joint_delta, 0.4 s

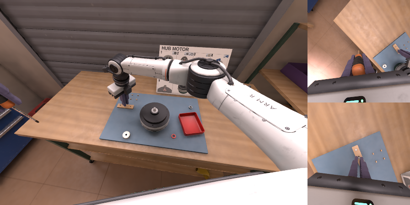R joints 86 -8 -95 50 88 -74 15, 557 97 56, 12 12 -99, 69 -73 -1, 8. L joints 114 71 -89 99 102 -111 71, 410 401 271, 0 0 -100, 64 -77 0, 29. Torso joints 383. Base. Head -8 49. Camera 147 -11 509, 65 -9 -75, -14 -99 0

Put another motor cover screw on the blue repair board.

R494505497510492509501499 L500500500500500500500471 B500500500
